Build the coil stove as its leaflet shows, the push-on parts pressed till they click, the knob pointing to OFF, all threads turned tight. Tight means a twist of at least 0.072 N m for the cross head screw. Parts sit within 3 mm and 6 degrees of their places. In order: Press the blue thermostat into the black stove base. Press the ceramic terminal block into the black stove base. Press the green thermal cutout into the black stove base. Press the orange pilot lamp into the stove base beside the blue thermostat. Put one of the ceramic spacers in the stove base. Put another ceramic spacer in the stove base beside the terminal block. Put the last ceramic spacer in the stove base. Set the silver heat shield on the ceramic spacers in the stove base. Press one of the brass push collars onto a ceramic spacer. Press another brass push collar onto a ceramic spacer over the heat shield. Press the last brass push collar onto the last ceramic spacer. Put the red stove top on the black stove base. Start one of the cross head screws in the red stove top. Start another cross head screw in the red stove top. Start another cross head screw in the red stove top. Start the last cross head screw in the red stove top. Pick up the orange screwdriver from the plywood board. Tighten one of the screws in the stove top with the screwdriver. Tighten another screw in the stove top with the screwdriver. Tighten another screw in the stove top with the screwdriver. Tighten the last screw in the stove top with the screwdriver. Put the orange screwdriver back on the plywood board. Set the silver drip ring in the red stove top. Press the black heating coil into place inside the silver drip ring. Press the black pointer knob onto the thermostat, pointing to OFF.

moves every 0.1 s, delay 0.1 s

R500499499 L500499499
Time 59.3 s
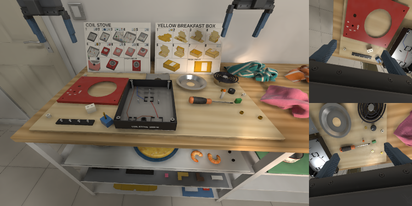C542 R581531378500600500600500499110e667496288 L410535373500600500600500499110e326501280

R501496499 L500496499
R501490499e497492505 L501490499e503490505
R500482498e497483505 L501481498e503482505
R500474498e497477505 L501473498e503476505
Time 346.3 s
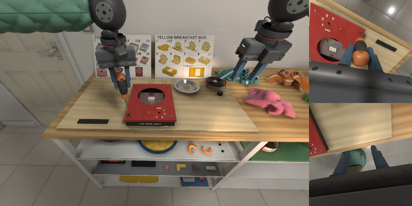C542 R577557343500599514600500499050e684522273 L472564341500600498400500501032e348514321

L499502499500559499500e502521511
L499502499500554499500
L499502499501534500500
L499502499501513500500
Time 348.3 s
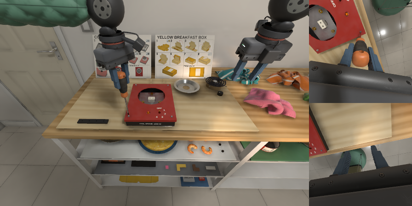C542 R577557343500599514600500499050e684521273 L472562341501600499459500409032e348501314

L499498499500442500500
L499499498500441500500e505480492
L499499498500441500500
L499498499500440500500e507479492
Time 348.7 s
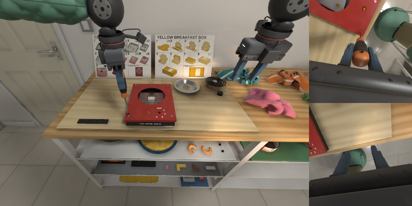C542 R577557343500599514600500499050e684522273 L472562341501600500541500409032e350492309

L499499499500442500500e508479492
L499498499501441500500
L499499498501440500500e511477491
L499499499500441500500
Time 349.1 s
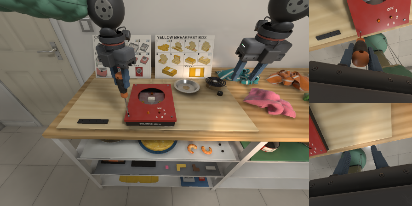C542 R577557343500599514600500499050e684522273 L472562341500600502596500471032e353483305

L499498499500440500500e514475490
L499498499500440500500e516473489
L499498499501440500500e517472488
L499500499501446500500
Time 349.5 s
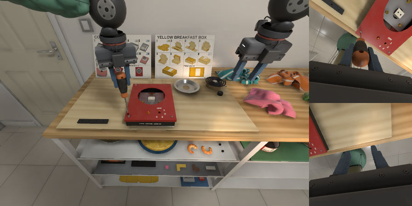C542 R577557343500599514600500499050e684521273 L472562341499600501584501555032e358471299

L499503499501470500500
L499506499500500500500e503502507
L499505499500530499500e495516514
L498502499500551500500e489526518
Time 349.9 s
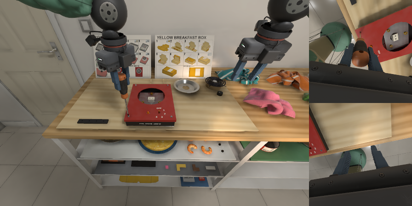C542 R577557343500599514600500499050e684521274 L472564341498600501565500576032e359471299

L498502499500560500500
L498502499500562500500e487532520
L498502499500561500500e490528518
L499502499500561500500
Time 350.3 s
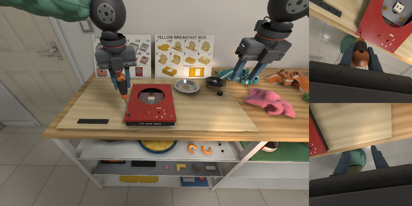C542 R577557343500599514600500499050e684521273 L472564341500600502600500502032e353482305

L499502499500560500500e493528517
L498502500500559500500
L498502499500559500500e494525514
L498502499500560500500
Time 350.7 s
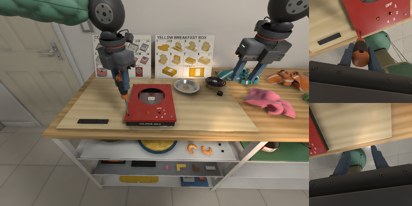C542 R577557343500599514600500499050e684522273 L472564341501600501567500426032e349492310

L498502499501560500500e497524514
L498502500500559500500e498522513
L499502500500559500500
L499502499501560500500e500522514
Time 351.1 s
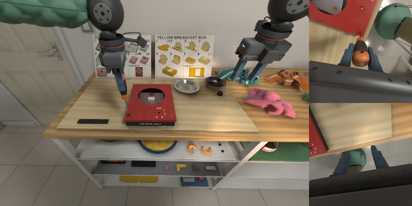C542 R577557343500599514600500499050e684522273 L472564341502600499488499401032e348501314

L499502499501559500500
L499502499501560500500e500519512
L499502500500559500500
L499502499500560500500e501520512
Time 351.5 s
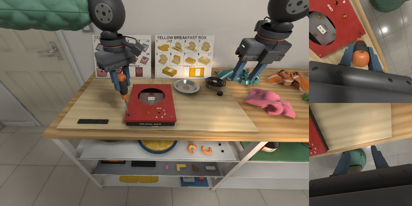C542 R577557343500599514600500499050e684522273 L472564341501600498419500442032e348508318

L498502499500561500500
L498502499501560499500e501520510
L498502499500559500500
L499502499500559500500e503517511
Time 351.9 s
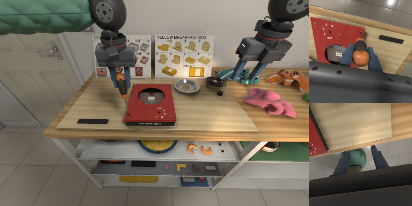C542 R577557343500599514600500499050e684521273 L472564341500600498403500524032e348515322

L499502499500552500500
L499502499501531500500
hold
hold
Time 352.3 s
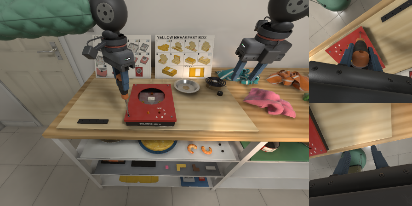C542 R577557343500599514600500499050e684522273 L472564341499600499433500574032e348519324

L498497499500497500500
L498493499500490500500
L499492499500471500500e501490497
L499494499501452500500e501484494
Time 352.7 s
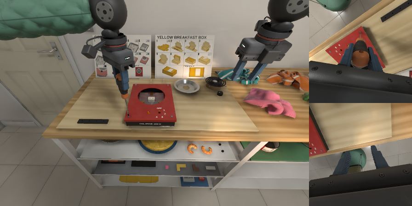C542 R577557343500599514600500499050e684521273 L472562341499600498425500566032e348517322

L499497499501443500500e500484493
L498498498500442500500
L499498499500441500500e500485493
L499499499500441500500
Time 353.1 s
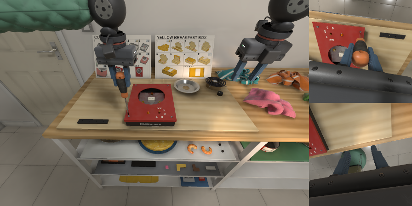C542 R577557343500599514600500499050e684522273 L472562341500600498400500492032e348510319

L499499499500440500500e501484492
L498499499500441500500
L499498499500441500500e502482492
L499498498500442500500
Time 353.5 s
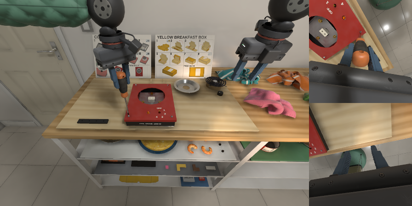C542 R577557343500599514600500499050e684521273 L472562341501600499440500420032e348502314

L499498498500441500500e504481492
L499499498500441500500
L499499499500442500500e506480492
L499499499500440500500
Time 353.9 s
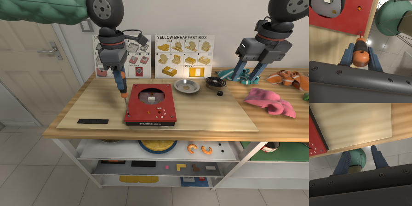C542 R577557343500599514600500499050e684522273 L472562341502600500521500402032e349494310

L499498499500442500500e508479492
L499499499500442500500
L499498499500441500500e511476491
L499499498500442500500
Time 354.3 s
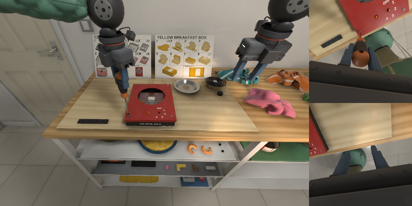C542 R577557343500599514600500499050e684522273 L472562341501600501588500452032e352484305

L499498499501441500500e513475490
L499499499500439500500e515474489
L499498499500438500500
L499499499500439500500e518472489
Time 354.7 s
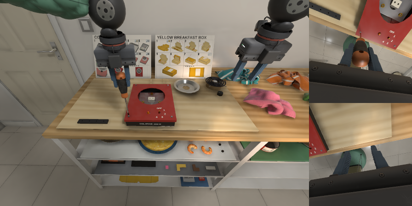C542 R577557343500599514600500499050e684522273 L472562341500600501594500535032e357473300

L499500499500445500500
L499503499501469500500e510491500
L499506498501499500500
L498505499500530500500
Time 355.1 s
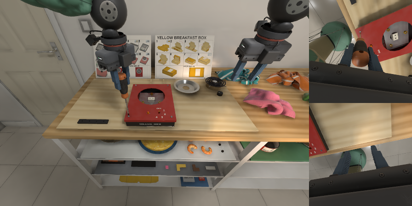C542 R577557343500599514600500499050e684522273 L472563341498600501558500581032e360468298

L498502500500551500500
L498502499500561500500e485534522
L498502499500561500500e488530519
L499502499500561500500
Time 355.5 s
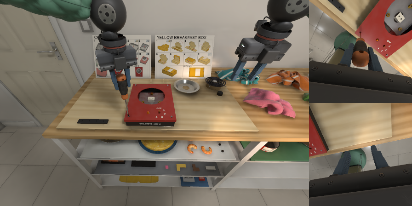C542 R577557343500599514600500499050e684521273 L472564341500600502597500523032e354480304

L499502499500560500500e492528517
L498502499500559500500
L498502499500560500500e494525514
L498502499500559500500
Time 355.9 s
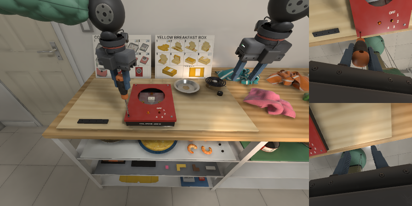C542 R577557343500599514600500499050e684522273 L471564341501600501581500442032e350491309

L499502499501560500500e497523515
L499502499501560500500
L499502500500559500500e499522514
L499502500500559500500
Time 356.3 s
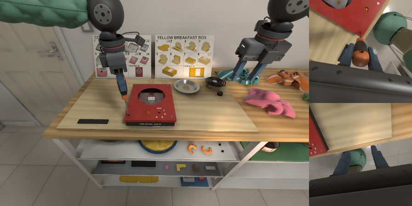C542 R577557343500599514600500499050e684522273 L472564341502600500510500401032e348500313

L499502499501560500500e500521513
L499502499501559500500
L499502499501560500500e501520513
L499502500501559500500
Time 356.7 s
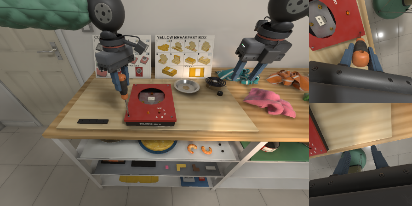C542 R577557343500599514600500499050e684522273 L472564341501600498432499427032e348507317

L499502499501559500500e501518511
L499502499500559500500
L499502499501559499500e501519510
L499502499500560499500
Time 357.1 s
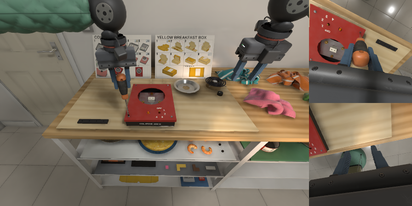C542 R577557343500599514600500499050e684522273 L472564341500600498400500503032e348514321

L499502499500559500500e502519511
L499502499501552500500
L499501499501531500500
hold
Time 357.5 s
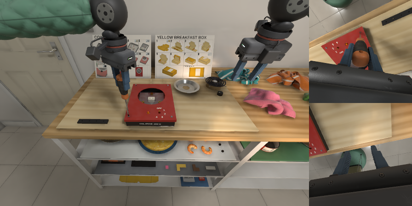C542 R577557343500599514600500499050e684522273 L472564341499600499430500571032e348519324

hold
L499497499500497500500
L498492499500490500500e501493498
L498492499501471500500e501489496
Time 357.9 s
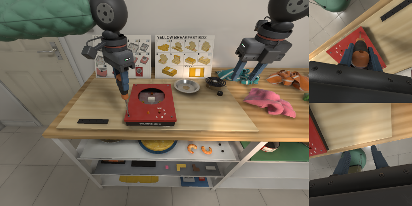C542 R577557343500599514600500499050e684522273 L472563341499600498430500572032e348518323

L499494498501453500500e501487495
L499498498500444500500e500487494
L499499499500443500500
L499499500500442500500e501486494
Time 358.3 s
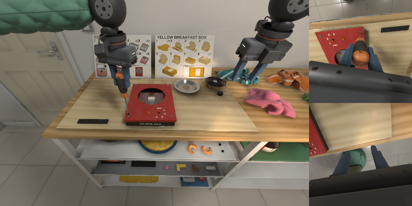C542 R577557343500599514600500499050e684522273 L472562341499600498401500512032e348512320

L499499499500443500500
L499499499500443500500e500484492
L498499499501443500500
L499501499501459500500
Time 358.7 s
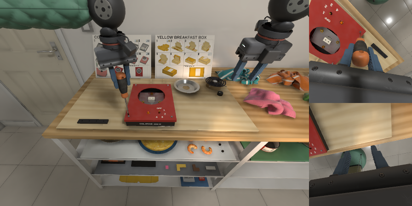C542 R577557343500599514600500499050e684522273 L472562341501600498424500435032e348505316

L499505498500486500500e501500502
L499506499500514500500e501507506
L499503499500537500500e502514510
L498501500500550500500e501518511
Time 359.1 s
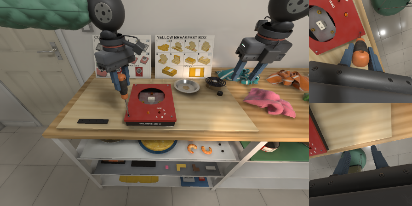C542 R577557343500599514600500499050e684522273 L472564341501600498430500428032e348506317

L498502499500554500500
L499502499501555500500e501518511
L499502499501554500500
L499502499501554500500e502516510
